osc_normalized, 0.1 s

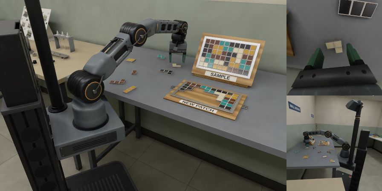R 635 203 45, 0 0 -100, -86 50 0, 66. Base. Camera -66 -810 500, 37 79 -50, 90 -43 -1

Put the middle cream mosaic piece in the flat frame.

[0.003, 0.001, -0.022, 0.000, 0.000, 0.000, -0.40, 0.000, 0.000, 0.000]
